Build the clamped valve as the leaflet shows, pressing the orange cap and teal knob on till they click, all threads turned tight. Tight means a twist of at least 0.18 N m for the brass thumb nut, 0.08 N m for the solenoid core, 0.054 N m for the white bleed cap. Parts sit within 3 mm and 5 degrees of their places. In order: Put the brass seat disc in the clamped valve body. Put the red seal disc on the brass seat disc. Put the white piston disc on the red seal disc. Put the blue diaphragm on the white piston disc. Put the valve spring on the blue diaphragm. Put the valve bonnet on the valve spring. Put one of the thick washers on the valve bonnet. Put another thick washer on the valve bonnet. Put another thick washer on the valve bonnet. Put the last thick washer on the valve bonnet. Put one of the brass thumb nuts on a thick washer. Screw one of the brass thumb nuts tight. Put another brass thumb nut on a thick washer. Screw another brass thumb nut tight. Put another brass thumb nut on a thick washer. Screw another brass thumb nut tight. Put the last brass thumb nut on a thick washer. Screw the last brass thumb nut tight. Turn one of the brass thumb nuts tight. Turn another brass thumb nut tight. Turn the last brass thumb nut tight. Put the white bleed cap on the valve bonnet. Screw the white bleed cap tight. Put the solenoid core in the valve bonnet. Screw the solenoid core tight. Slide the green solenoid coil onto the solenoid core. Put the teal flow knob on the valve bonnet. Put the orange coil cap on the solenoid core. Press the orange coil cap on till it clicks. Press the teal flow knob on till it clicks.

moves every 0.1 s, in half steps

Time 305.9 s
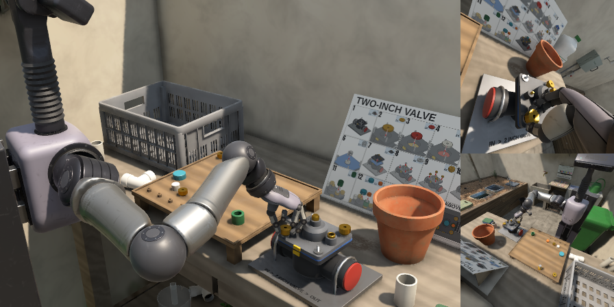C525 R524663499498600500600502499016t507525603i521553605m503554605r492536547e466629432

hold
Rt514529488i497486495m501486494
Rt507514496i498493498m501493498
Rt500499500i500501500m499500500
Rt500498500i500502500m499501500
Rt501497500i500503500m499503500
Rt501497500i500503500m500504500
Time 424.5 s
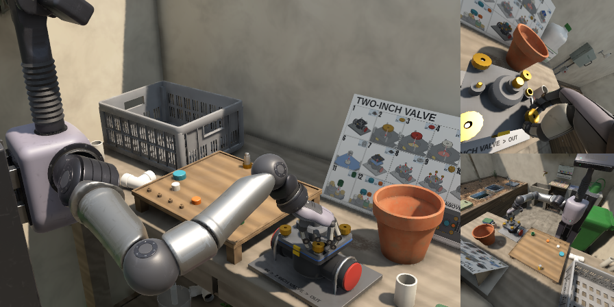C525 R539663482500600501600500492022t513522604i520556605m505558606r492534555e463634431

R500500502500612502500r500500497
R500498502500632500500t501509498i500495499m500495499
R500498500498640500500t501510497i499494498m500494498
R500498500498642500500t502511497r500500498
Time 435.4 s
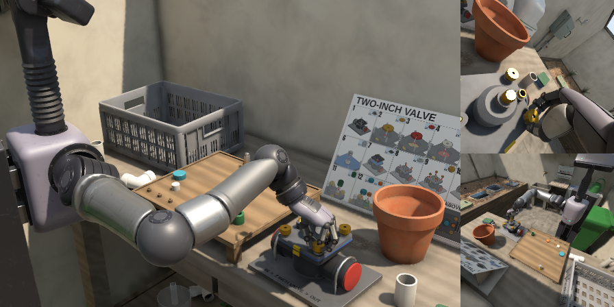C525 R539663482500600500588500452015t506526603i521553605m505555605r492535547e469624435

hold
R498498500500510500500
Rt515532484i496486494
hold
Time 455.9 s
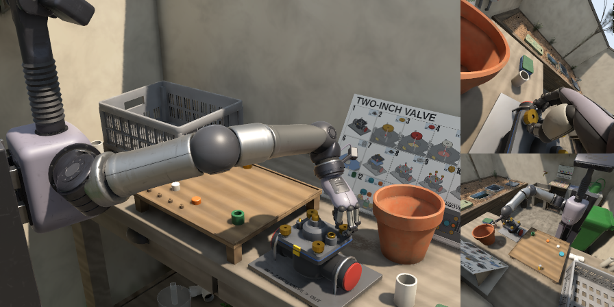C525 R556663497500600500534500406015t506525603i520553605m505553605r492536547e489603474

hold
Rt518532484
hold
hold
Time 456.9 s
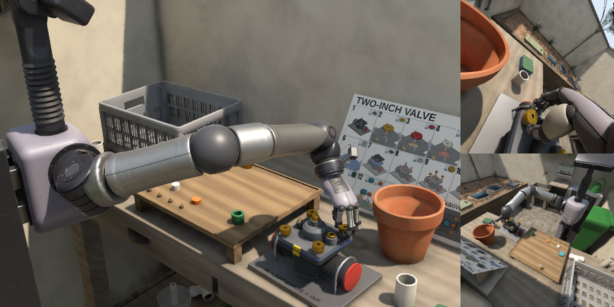C525 R556663497500600500534500406020t506523604i521556605m505555605r492536547e489603474

Rt503493500i499507500m500507500r500499502
Rt504494500m500506500r500499504
Rt504496500i499503500r500499504
Rt503499501m500501500r500499505
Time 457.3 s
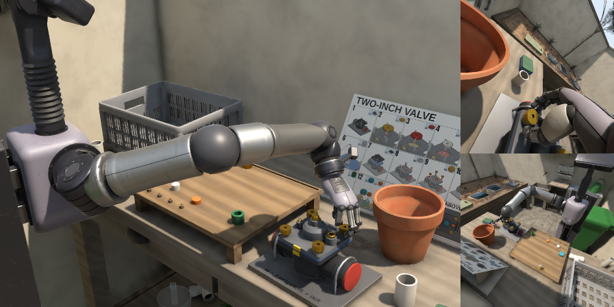C525 R556663497500600500533500406032t510517604i520562605m505562605r492535550e489603474

Rt502500501r500499504
Rr500499504
hold
hold
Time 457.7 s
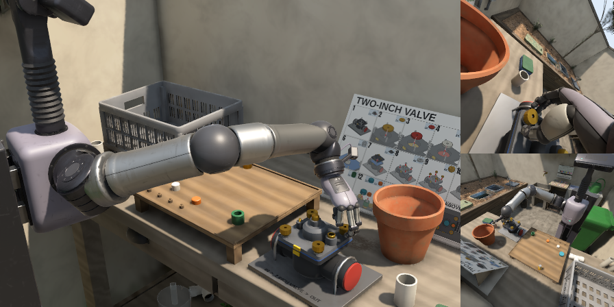C525 R556663497500600500533500406032t512517605i520562605m505562605r492534555e489603474

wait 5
R498478500
R496454500
R492426502500496500500
R480414503500492500500
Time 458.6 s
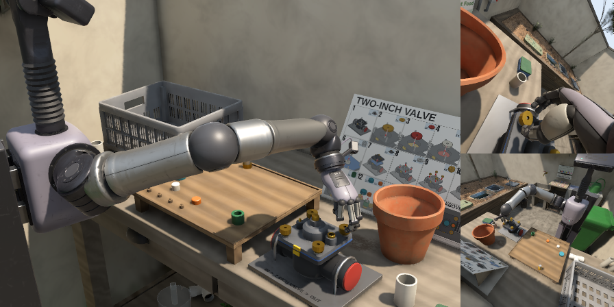C525 R556658497500600500534500406032t512517605i520562605m505562605r492534555e488601473

R456426503500478500500
R430450504500466500500t501501500
R414474505498458500500
R408488504500456500500
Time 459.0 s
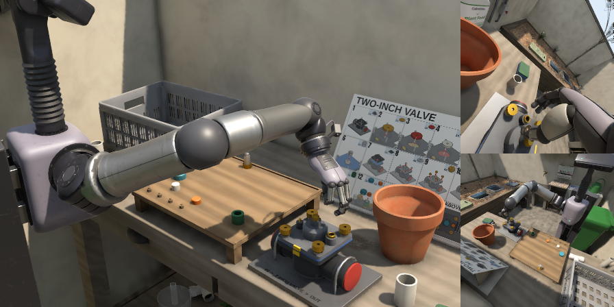C525 R549649498500600500544500410032t512517605i520562605m505562605r492534555e483596464

R411496507500458500500
R417498507500460500500
R425500508500462500500
R432504506500466500500i500499500
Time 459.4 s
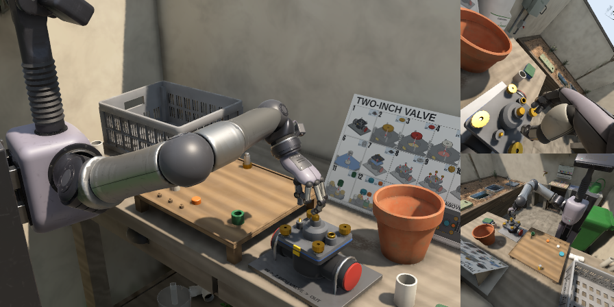C525 R535648498500600500565500424032t513517605i520562605m505562605r492534555e478598452

R438510504500468500500e479538449
R446516505500472500500
R458526503500480500500
R470536504500486500500
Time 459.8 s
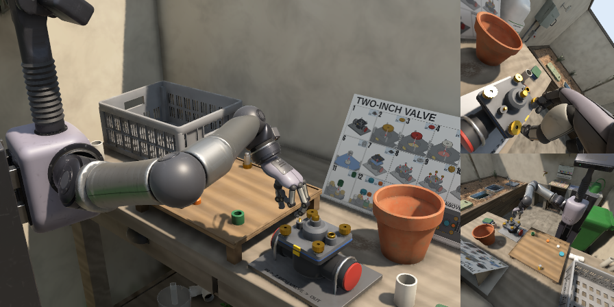C525 R526650498501600500576500435031t513517605i520561605m505562605r492534555e475604445

R482540503
R492538502
R496530500
R498522502
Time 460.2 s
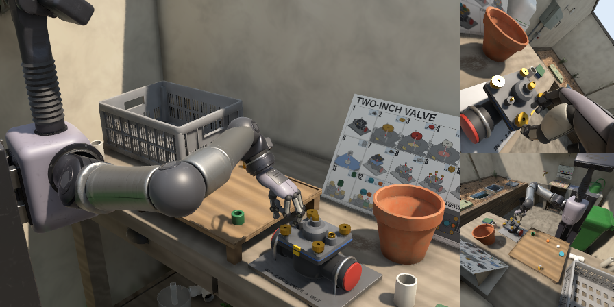C525 R524656498500600500578500438031t513517605i520561605m505562605r492534555e475606444

R498514502
hold
hold
hold
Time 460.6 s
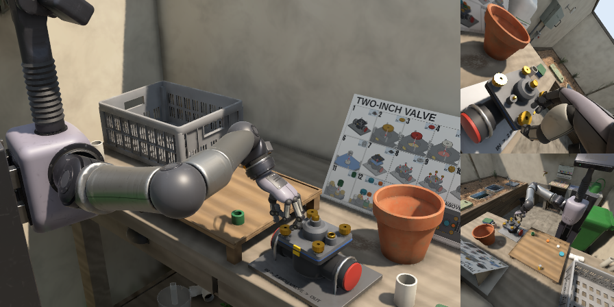C525 R524658499500600500578500438031t513517605i520561605m505562605r492534555e475607444

hold
R500508502t500503500i500499500m500499500
R500516502500500502500t501510498i499495499m500496499r500500499
R500520502t500504499i500498500m500498500r500501500
R500520502t500499500i500500501r500500501
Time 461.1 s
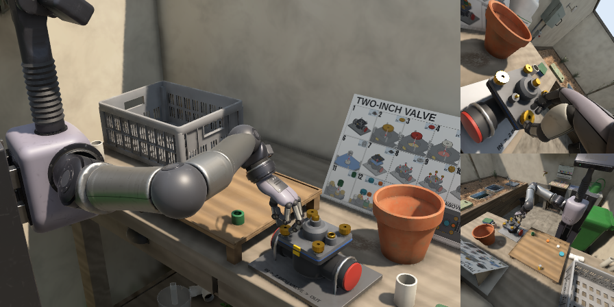C525 R524660499500600500578500438023t513523604i520558605m505559605r492534555e475607444

R500516502i500502501r500500501
R500512500t499496501i500501500
hold
R498502502t500499500
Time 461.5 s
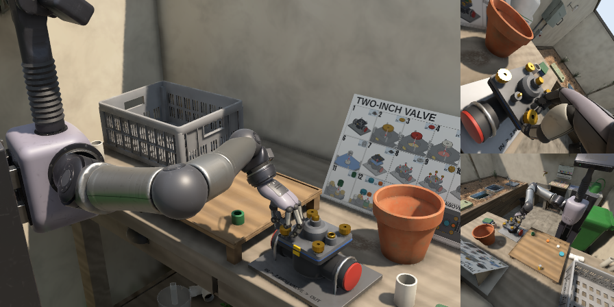C525 R524662498499600500578500438028t512519605i520560605m505559605r492534556e475608444

R498500502
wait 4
Rt500505500i500495500m500495500
hold
Ri500495500
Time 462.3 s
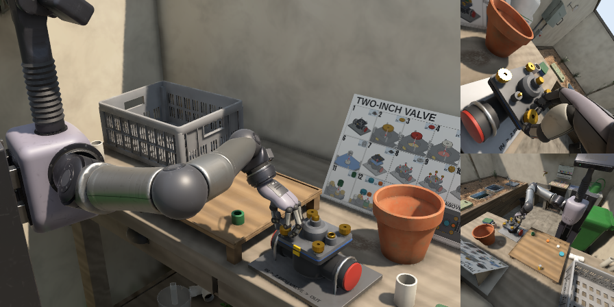C525 R524663499499600500578500438022t513521605i520556605m505556605r492534556e475608444

Rt500499500i500495500m500495500
Rt500506499i500497499m500498499
Rt502520494i499491497m500492497r500500498
Rt504532487i498486495m499487494
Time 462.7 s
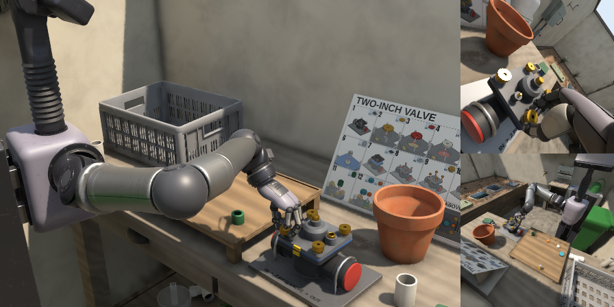C525 R524663498499600500578501438019t513522605i520554605m505554605r492534555e475608444

Rt504534484i497484494m499486493r500500497
R498498502500506500500t504534484i497483493m499484492
R498498500500514500500r500500498
R498498500500524500500i498482493r500500498
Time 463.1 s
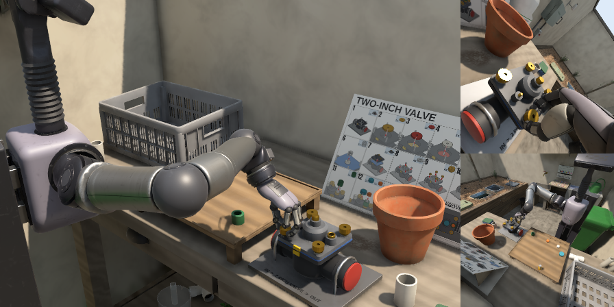C525 R524663499499600500577501436017t513524604i520554605m504553605r492534552e476607445

R498498500498530500500m501485493r500500498
R498498500498534500500
R498498500498534500500r500500498
R498498500500536500500
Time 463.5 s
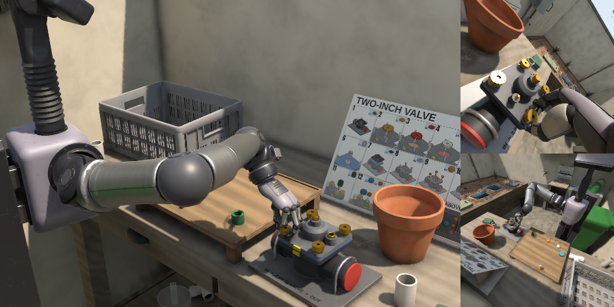C525 R524663499499600500565500424017t511524604i521553605m507554605r492534550e478604449

R498498502500534500500
R498498500500534500500t508533484i496484494m497483492r500501498
R498498500500534500500
R496498500500534500500
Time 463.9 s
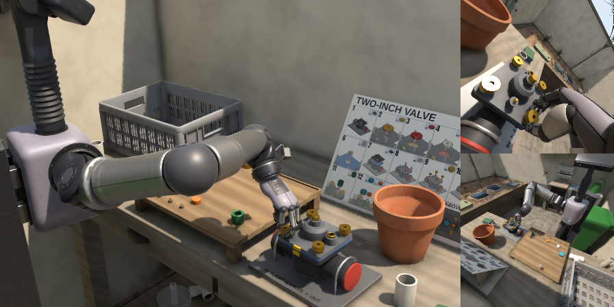C525 R524663499499600500551500414016t507525604i520553605m503554605r492535548e480602453

R496498500500536500500t512533484r500501499
R496498498500530500500
hold
hold
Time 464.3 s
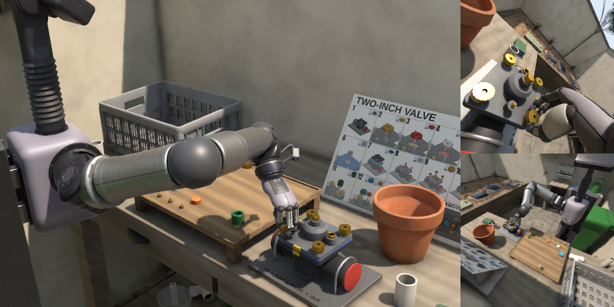C525 R524663499500600500536500407015t506525603i520552605m502553605r492536547e481600456

Rt515533484
hold
hold
R494498500500502500500t508518494i498491497m501492496e498490504
